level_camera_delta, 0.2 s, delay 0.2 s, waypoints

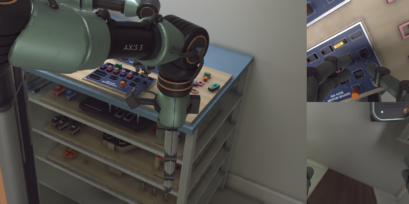R 59 515 599, 0 100 0, 0 0 100, 126, tips 0 -75 146, 12 74 147, -12 74 147. L 10 727 1295, -3 100 6, 50 7 -86, 22, tips 0 21 146, 12 -18 146, -12 -18 146. Base. Camera 1584, 4 55 83, 100 -6 0

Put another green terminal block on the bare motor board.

R500500500500500500500 L606502547494585499498t500498499i500499500m500499500 B500500500
